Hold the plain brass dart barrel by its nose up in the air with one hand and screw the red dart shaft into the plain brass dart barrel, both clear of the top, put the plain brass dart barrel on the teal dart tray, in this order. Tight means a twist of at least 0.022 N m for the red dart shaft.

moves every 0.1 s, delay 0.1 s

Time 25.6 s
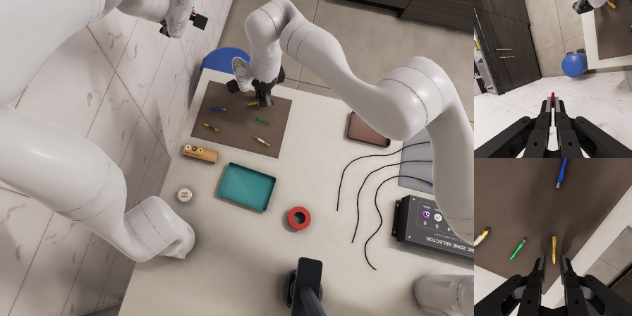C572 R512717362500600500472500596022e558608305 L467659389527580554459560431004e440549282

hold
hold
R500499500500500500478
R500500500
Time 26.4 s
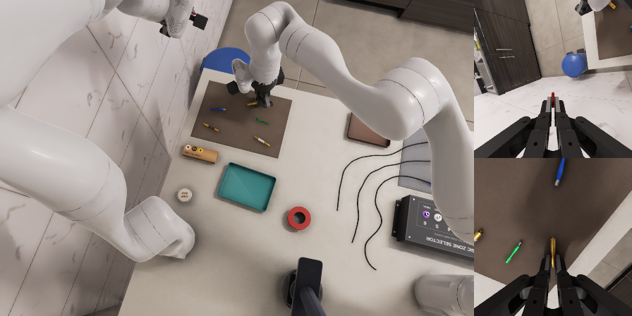C572 R512719362500600500472500596006e558609305 L467659389527580554459560431004e440549282

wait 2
R500493500e498496496 L514501494500503500500
R500485500500500501500 L529503487499506501500
R501469500499500505500 L541504481499509502500
R507461499498500509500 L546504479499511501500
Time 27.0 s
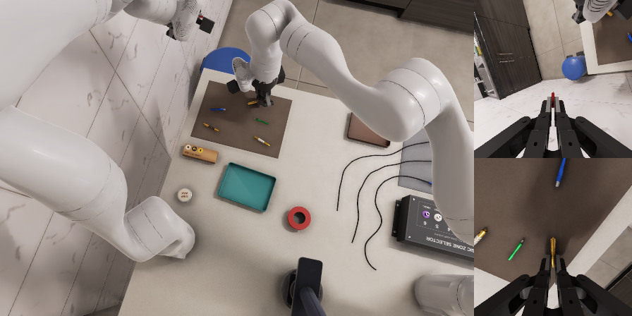C572 R512714362498600500472500596006e559604304 L475660385529580552455560434004e443549281

R519465499498500512500 L548505478499512501500
R531477496497500513500 L546505478499511501500
R540488494496501515500 L547505478499511500500
R544491495496501516500 L549504478499512500500
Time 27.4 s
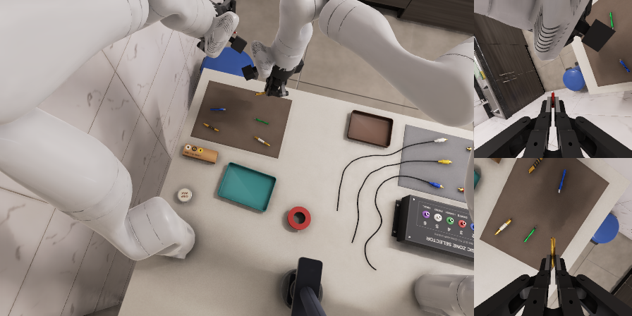C572 R522701361481598497472498596006e580587304 L496662376536581545443558442004e446548282

R546495494496500516500 L550505477499513500500
R547497493496500516500 L550505477499512500500
R546496494496500516500e563494508 L549505477500512499500
R547496494496500516500 L549505477500512499500
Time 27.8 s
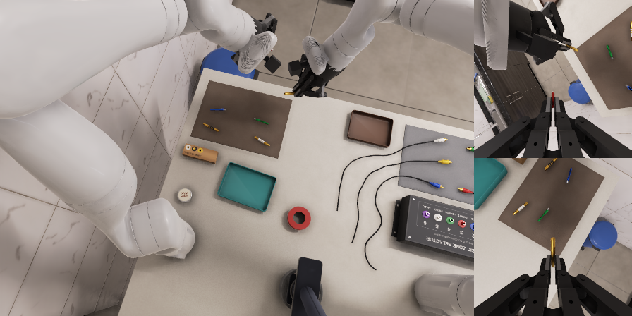C572 R545699358456589491473496596006e608580308 L521664365545582536432557454004e450549286

R547497494496500516500 L549505477500512499500
R547497494496500516500 L550504478500512499500
R546497493495500516500 L549504477500512499500
R547496494496500515500 L550504477501512498500
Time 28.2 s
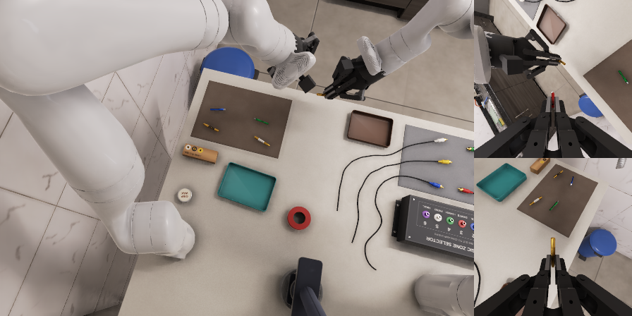C572 R562697356439578488474495597006e636584309 L540666356551582528426558466004e456551294

R544494493496500516500 L550507478501512498500
R540489493496500516500 L548510481501512498500
R524487494497500511500 L536512489501508498500
R504488495 L521513498
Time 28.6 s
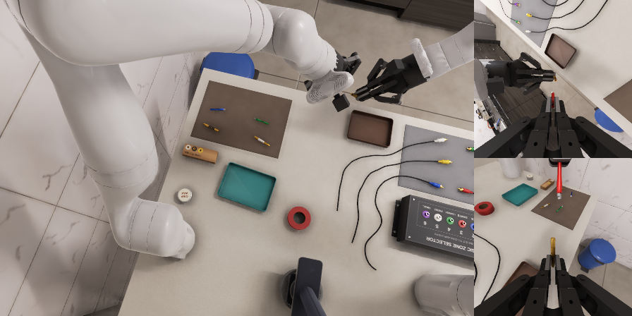C572 R581692353422561485477494597006e657591308 L562671347557580519422560481004e465554303

R494493497 L509510502
R498498500
L500500500500500500500
hold
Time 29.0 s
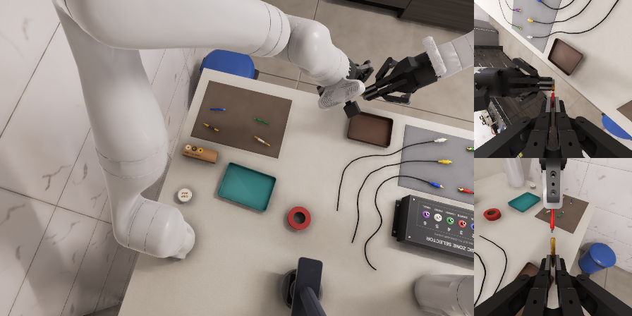C572 R580690352422560484476495597006e656590307 L565673347558579519423561481004e468556306

hold
R500500500
hold
L499499501
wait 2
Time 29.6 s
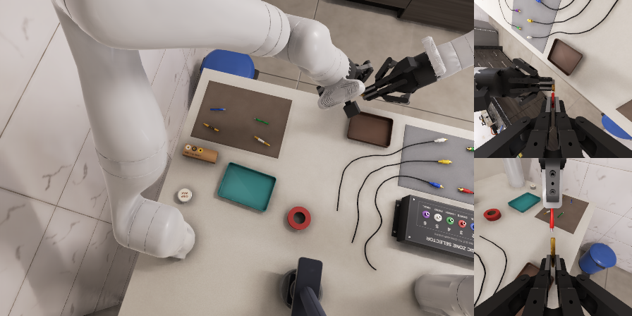C572 R580690352422560484476495597006e656590307 L565673347557580519423560481004e467556306

hold
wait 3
L500502500
L501504500
L502505500
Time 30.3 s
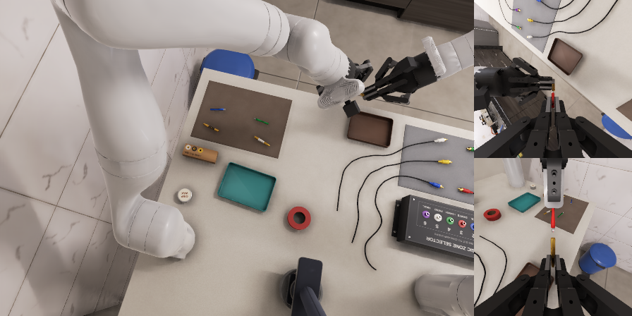C572 R580690352422560484476495597006e656590307 L565674347558580519423560481004e468556307

L502504501501500500500
L502504501
L502503500
L502502501
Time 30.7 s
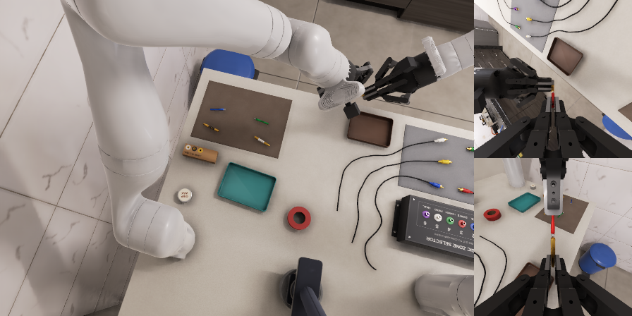C572 R580690352422560484476495597006e656590307 L566676348558579520423561482004e469557308

L502502501
hold
L500501500
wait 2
L500501500511515504500
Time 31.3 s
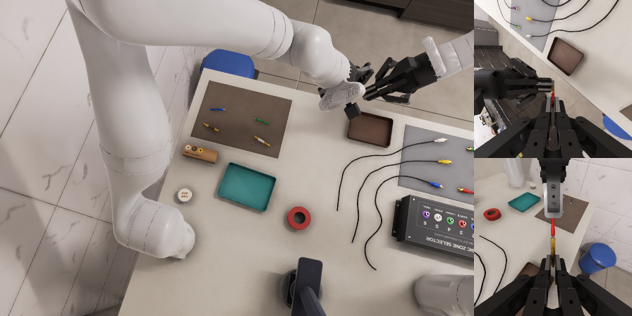C572 R580691352422561484476495597006e656590307 L566676348558579520423561482004e470557308

L500500500522530507500
L501500500526535508500
L501501500526536508500
L501501500526537509500
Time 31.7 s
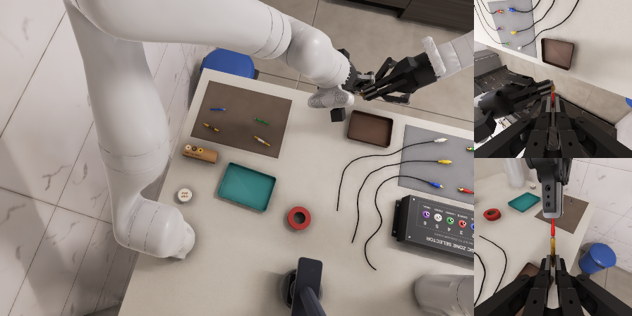C572 R580690352422561484476495597006e656590307 L566676348558579520420549535004e467558311

L500501500526536509500
L500500500526536508500
L500501500525535508500
L501501500525535508500
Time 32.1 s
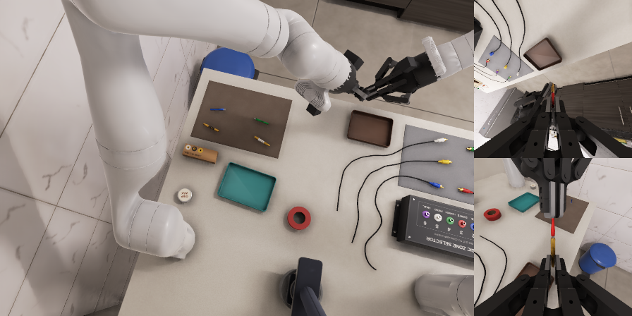C572 R580690352422561484476495597006e656590307 L566676348558579519452515586004e465560314

L501501500525535508500e491507513
L500501500524534508500e490507513
L500500500524534508500e491507513
L501501500523532508500e492508513
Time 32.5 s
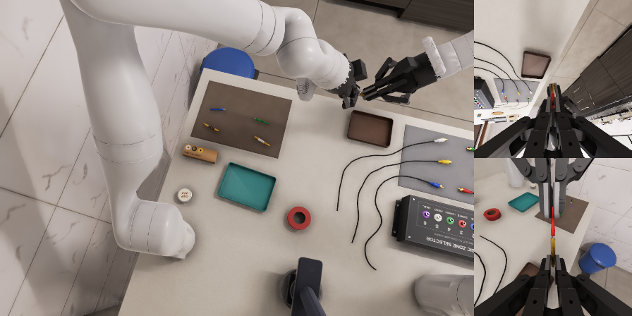C572 R580690352422561484476495597006e656590307 L566676348558579519509471595004e461562319

L501501500523531507500
L500501500522530507500
L500501499520529507500
L501501500519528507500
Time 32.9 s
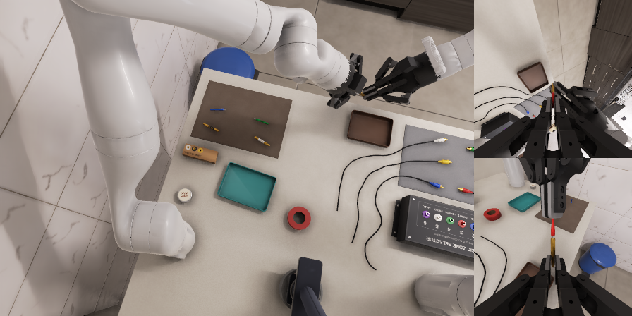C572 R580690352422561484476495597006e656590307 L566676347558579519553446565004e458565324

L501501500519526506500
L500501500518525506500e492511514
L500501499517524506500e490514518
L500501500517524505500e491514516
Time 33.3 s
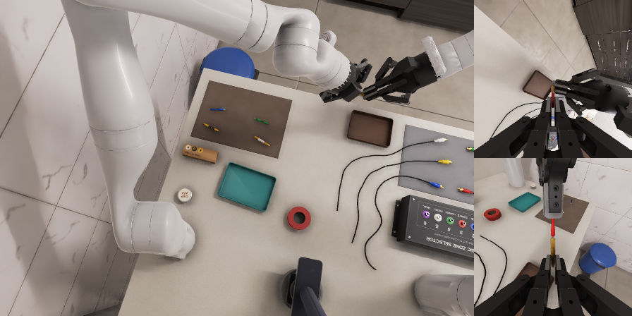C572 R580690352422561484476495597006e656590307 L566676348558580519575439527004e454570330

L501501500516523505500e494511513
L501501500515522506500
L501500499516522506500
L500501500516522505500
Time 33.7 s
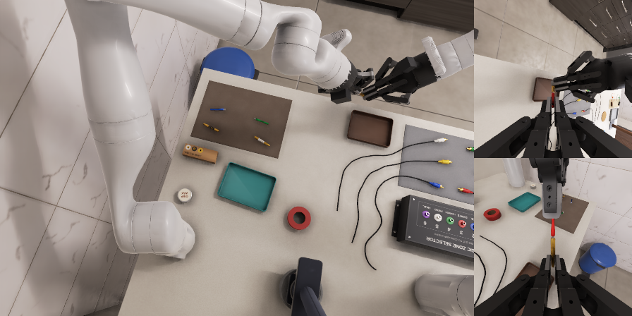C572 R580690352422561484476495597006e656590307 L566676348557580518582445484004e452574334

L500501500516522505500
L500501500515522506500
L500501500515522506500
L500501500515521505500
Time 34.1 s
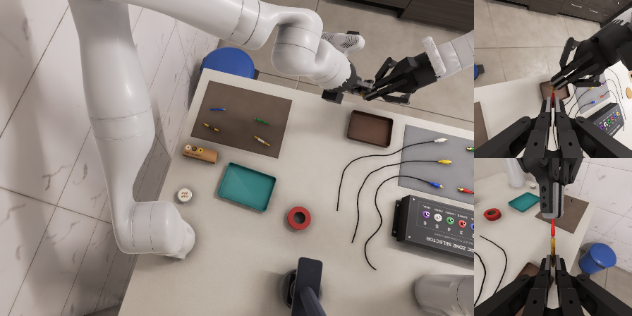C572 R580690352422561484476495597006e656590307 L566676348557580518573460445004e450578338

Re497499501 L500501500516521505500
L500500500516521505500
L501500500515521505500
L500501500515521505500
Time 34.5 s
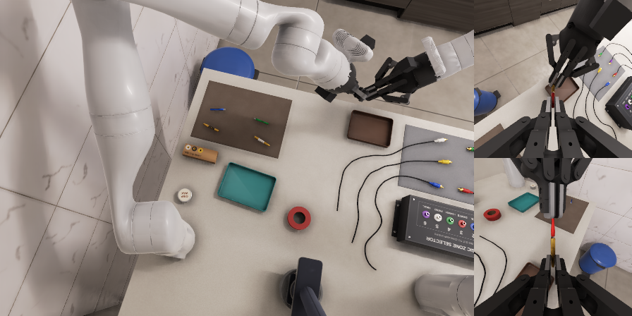C572 R580690352422561484476495597006e655589307 L566676348557580519549485414004e449580340

L500501500515521505500
L500500500515521505500e498509507
L500500499515521505500e497516513
L501501500515521505500e495525519
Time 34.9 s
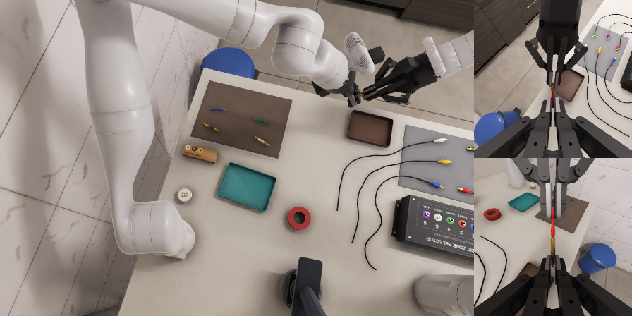C572 R580690352422561484476495597006e655589307 L566676348557580519519510402004e448585344

L501501500515521505500e495531523
L501500500515520505500e496532522
L500500500509513503500e498521514
Le499509505
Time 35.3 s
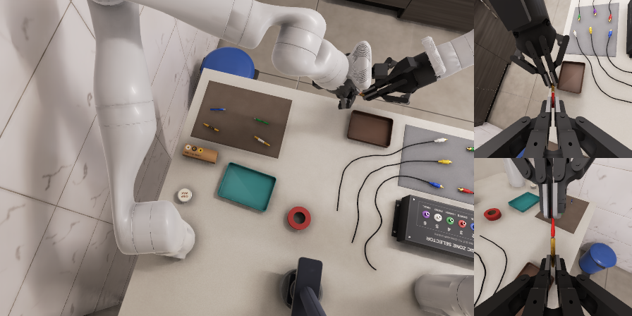C572 R580690352422561484476495597006e655589307 L566676348557580519490530405004e446596352

hold
L501501499500500500500
hold
L500500500500500500510
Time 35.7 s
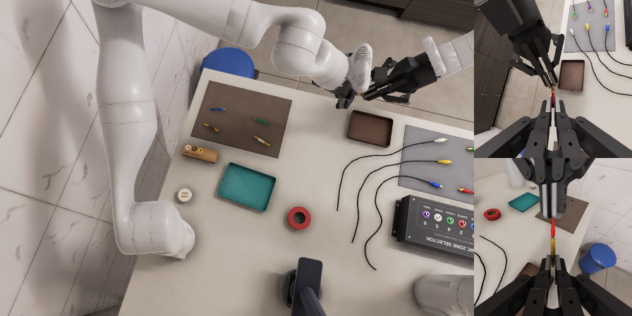C572 R580691352422561484476495597006e655589307 L566676348557580519490530405004e446597352

L500500500500500500508
hold
hold
hold
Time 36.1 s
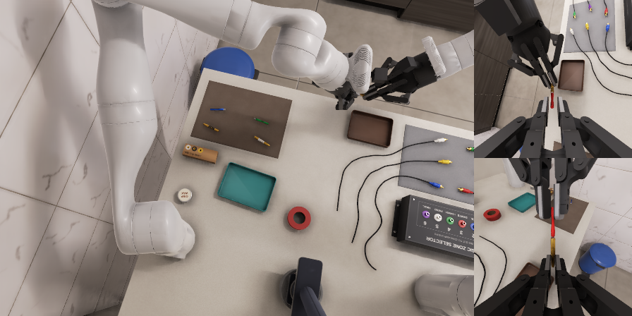C572 R580690352422560484476494597006e655589307 L566676348557580519490530405014e446597352

L500500500496496498500
L500499500492490496500
L500500500489484496500e500487492
L501500500486481496500e504474483
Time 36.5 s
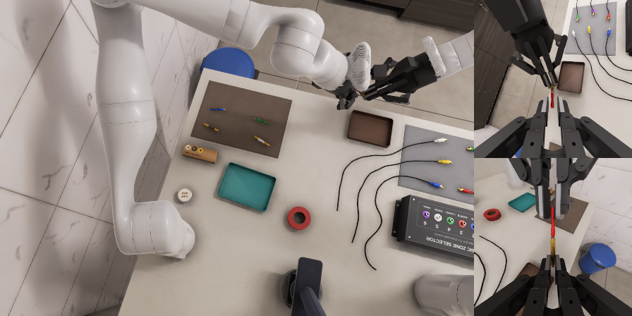C572 R580690352422560484476495597006e655589307 L566676348558579519505520402014e446595351

L501500499485480495500e504469479
L499499501485479495500e505469477
L499499499484478495500e507468474
L499499500483477494500e510468472
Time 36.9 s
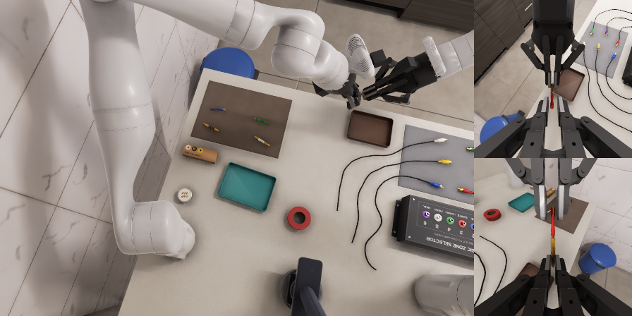C572 R580690352422560484476495597006e655589307 L566676348557580519533499406014e449581341

L500500500482477494500e513470471
L500500501482476494500e514473471
L500499501482476494500e512480478
L499499499482476494500e508488486
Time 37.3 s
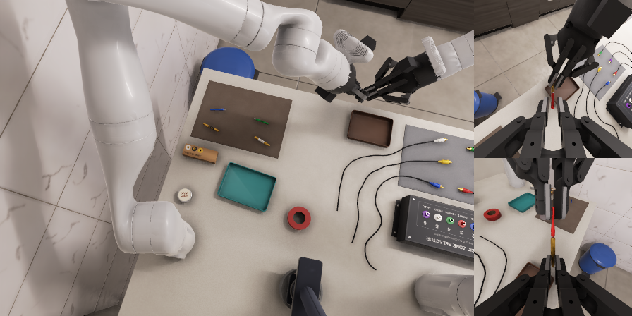C572 R580690352422560484476495597006e655589307 L567676348558579519563471428014e455569328

L500500500482475494500
L500501499481475494500
L499500500481474494500
L500500500480473494500
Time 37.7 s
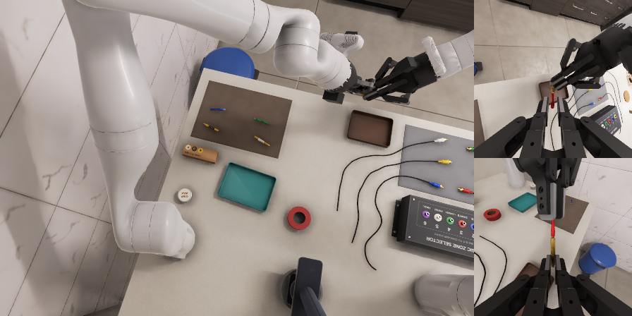C572 R580690352422560484476495597006e655589307 L566676348558579519580449469014e458565324

L500500500479472494500
L500500500478470493500
L500499500478469492500
L500500500477468492500
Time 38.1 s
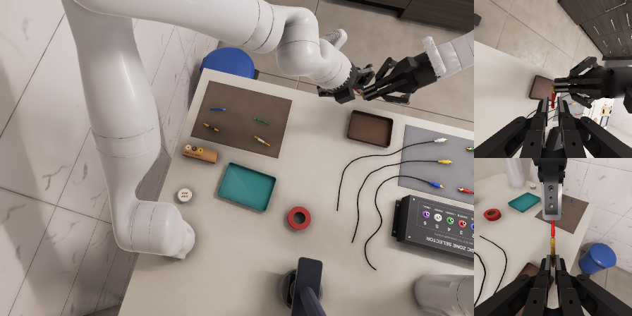C572 R580690352422560484476495597006e655589307 L566676348558580519576439525014e461562319

L500500500476467492500
L500500500476467492500
L499500500475466492500
L499500500474465492500
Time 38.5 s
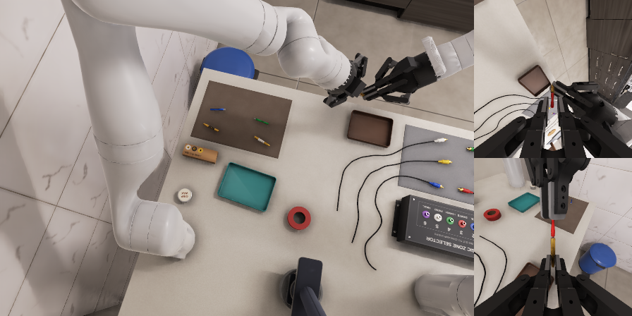C572 R580690352422560484476495597006e655589307 L566676348558579519541452577014e464560315

L500499500474465492500
L500500500474464491500
L500500500474464491500
L500500500474464492500
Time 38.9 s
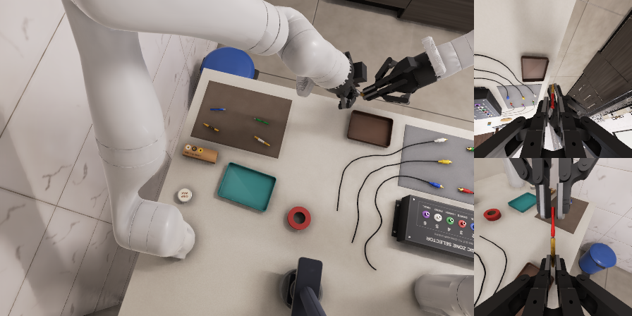C572 R580690352422560484476495597006e655589307 L566676348558579519486487598014e466559313

L500500500474464492500
L500500499474464491500
L500500500474464492500
L500500500475465492500
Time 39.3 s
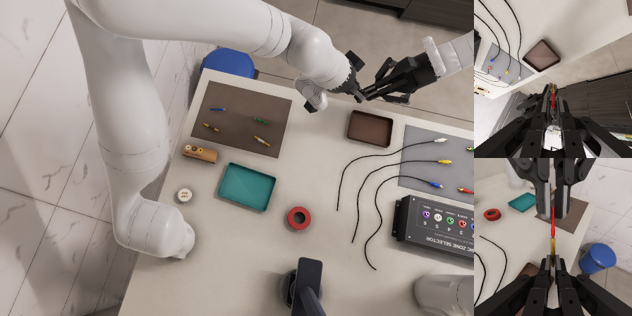C572 R580690352422560484476495597006e655589307 L566676348558579519437529572014e469558309

L500499500475466492500
L499500500475466492500
L501500500476466492500
L500500500476467492500
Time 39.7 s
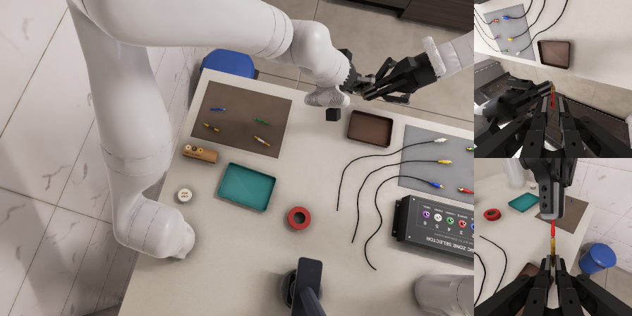C572 R580690352422560484476495597006e655589307 L566676348558579519419558506014e472557306

L499500500477468492500
L499500500477468493500
L501500499477470493500
L500500501479471493500
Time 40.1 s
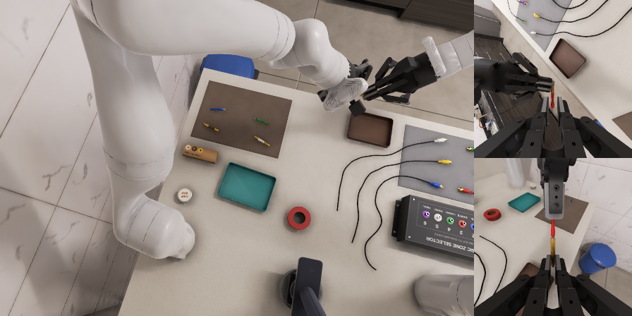C572 R580690352422560484476495597006e655589307 L566676348558579519438558448014e474556303

L500500500480472494500
L500500499480473494500
L500500500480473494500
L500501500481474494500
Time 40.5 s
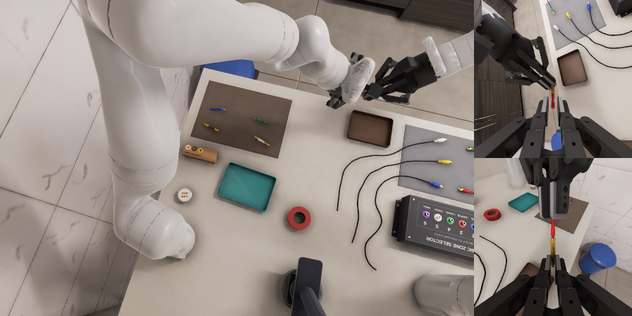C572 R580690352422560484476495597006e655589307 L566676348558580519474540412014e478555300

L501499500482475494500
L499500500482476494500
L500500500482476494500e510499490
L500501500482476495500e517499485
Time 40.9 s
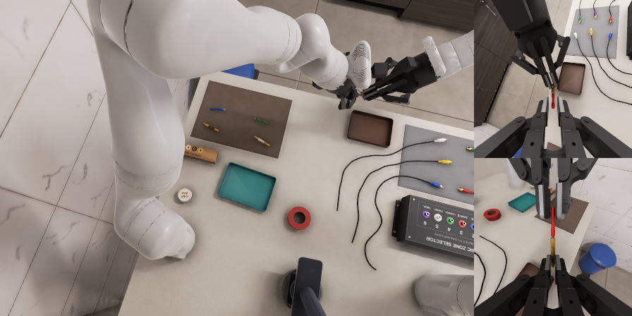C572 R580690352422560484476495597006e655589307 L566676348558579519508517402014e481555296

L500499500483476494500e518499483
L500500501483475494500e517500484
L500501500482475494500e518501485
L500501500482477495500e518502486
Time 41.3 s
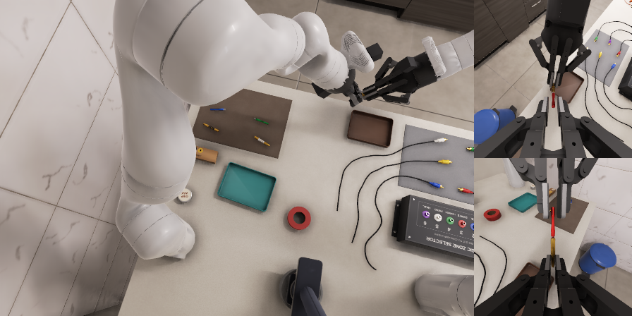C572 R580690352422560484476495597006e655589307 L567676348558579519545488411014e489555289

L500500500483478495500e517503487
L501500500484478495500e517503486
L500501500484477495500e517504487
L500501500484478495500e517504487
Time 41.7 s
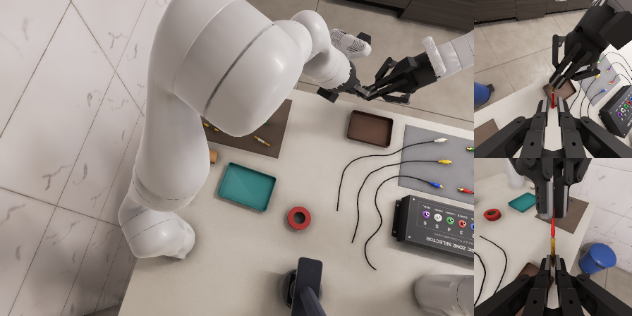C572 R580690352422560484476495597006e655589307 L566676348558580519570464439014e497556283

L500500500485479495500e518505487
L500500500485479495500e518506487
L500501499484479495500e518507488
L500501500485479495500e519508488
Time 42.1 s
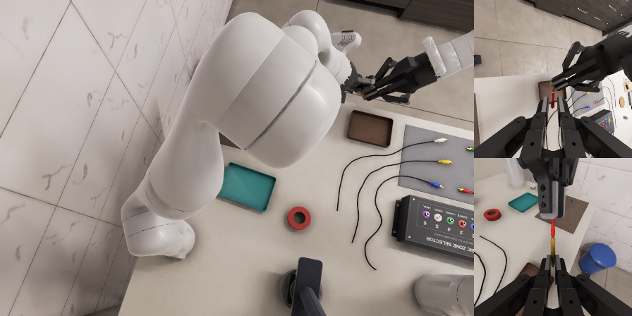C572 R580690352422560484476495597006e655589307 L566676348557580519581447476014e505559277

L500500501485479495500e520509487
L500501500485479495500e521511488
L501500500488483495500e517509490
hold
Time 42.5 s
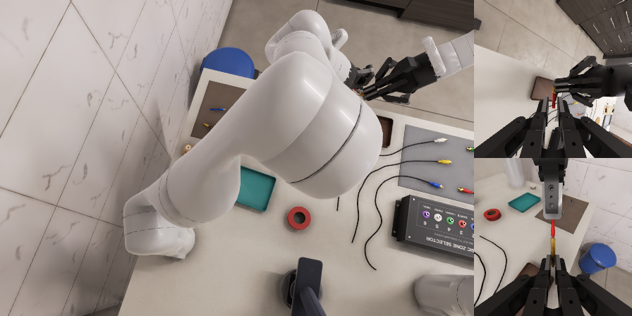C572 R580690352422560484476495597006e655589307 L566676348558580519578440515014e513563272

L500500501
L500500500500500500500
hold
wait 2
L500500501500500500486
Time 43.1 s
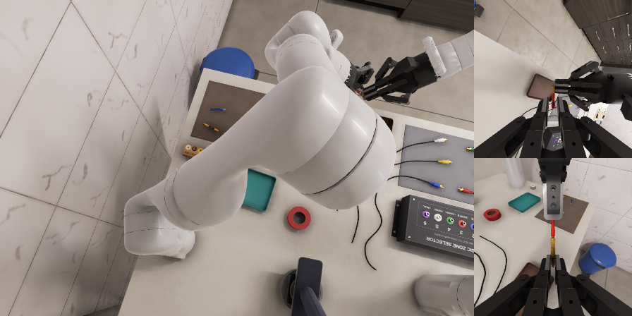C572 R580690352422560484476495597006e655589307 L566676347558579519577439520014e513563272

hold
L500500500
hold
L500500499501501500500
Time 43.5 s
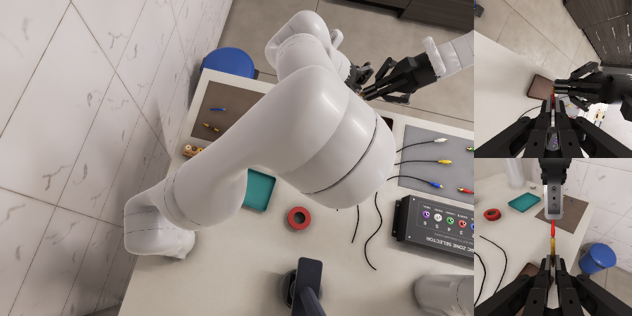C572 R580690352422560484476495597006e655589307 L566676348558579519577439520004e513563272

L500500500506508502500e493496505
L500500500512517504500e484492510
L500500500514520505500e481490513
L499500500515521505500e480491513
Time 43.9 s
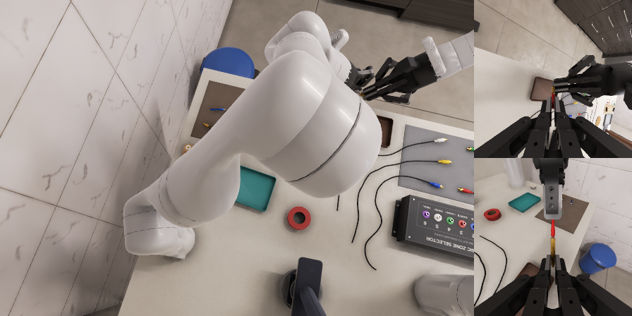C572 R580690352422560484476495597006e655589307 L566676348558579519581442494004e508560275

L499500500515521505500e481492513
L499500499515521505500e481493513
L500500499515521506500e482494512
L500500500515521506500e483495513
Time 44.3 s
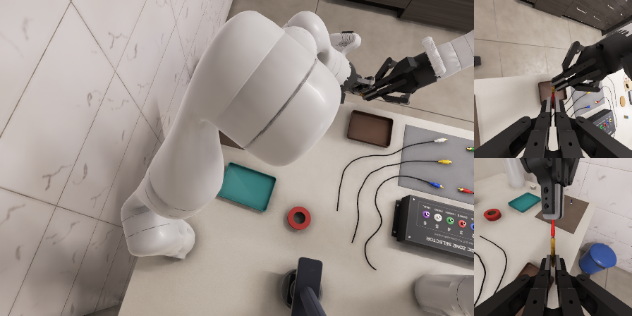C572 R580691352422560484476495597006e655589307 L566676348558579519577455455004e500557281

L500500500515522505500e483496513
L499500500516522505500e483496513
L499500499516522505500e483497513
L499500500516522506500e484497513
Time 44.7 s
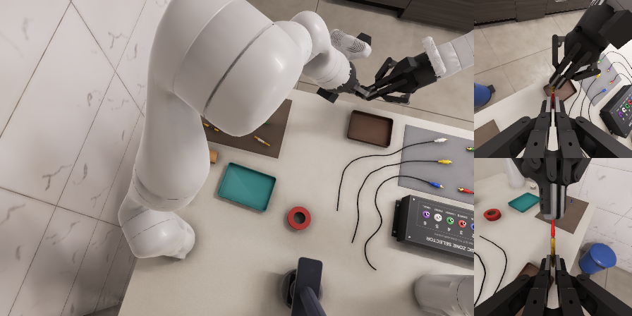C572 R580690352422560484476495597006e655589307 L566676348558579519559476423004e492555287

L499500500517523506500e483498514
L500500500518525506500e483499515
L500500500518525506500e483500516
L500500500517524506500e484500515
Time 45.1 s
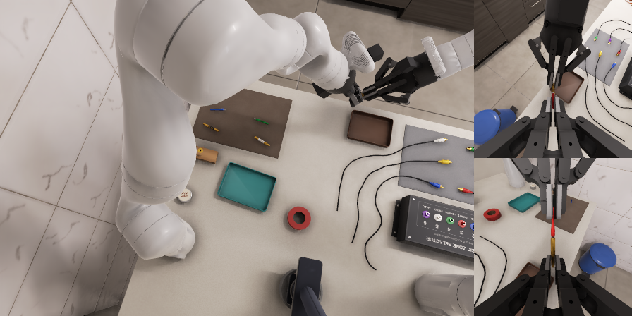C572 R580690352422560484476495597006e655589307 L566676348558579519526504404004e484554293

L500500500517523505500e488500512
L500500500517523505500e492501508
L499500500517523506500e494500505
L500500500517523506500
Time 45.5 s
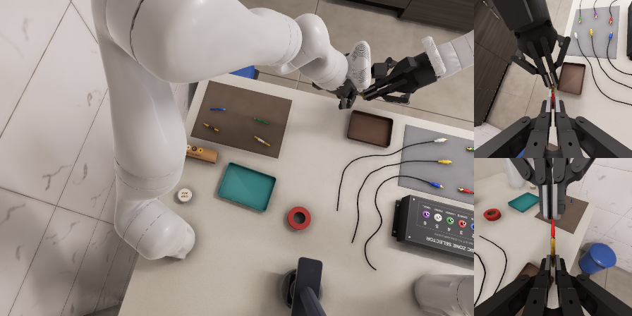C572 R580690352422560484476494597006e655589307 L566676348558579519485533407004e480555297

L500500500517524506500
L500500500517524506500
L500500500518525506500
L499500500519526506500
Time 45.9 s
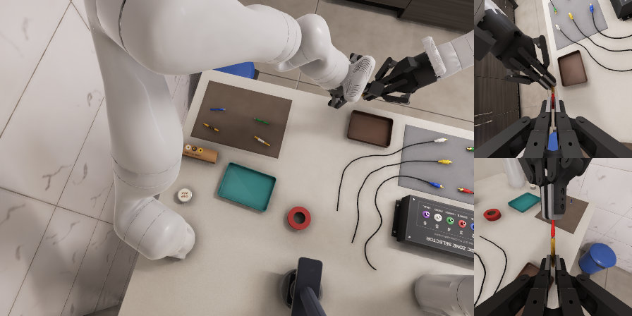C572 R580690352422560484476495597006e655589307 L567676348558580519453551428004e478555300

L499500500519527506500
L500500500520527506500
L500500500521529507500
L500500500522530507500
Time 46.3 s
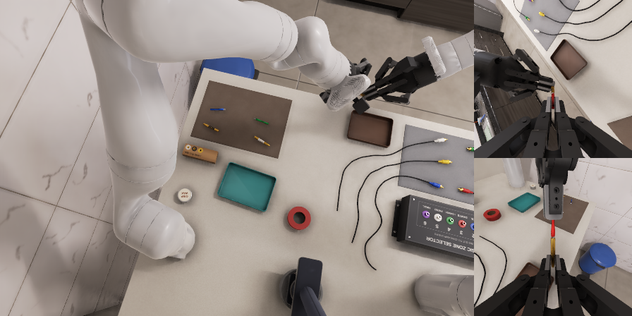C572 R580690352422560484476495597006e655589307 L566676348558580519423560480004e475556303

L500500500522531507500
L500499500523531507500
L500499500523532508500
L500500500524533508500
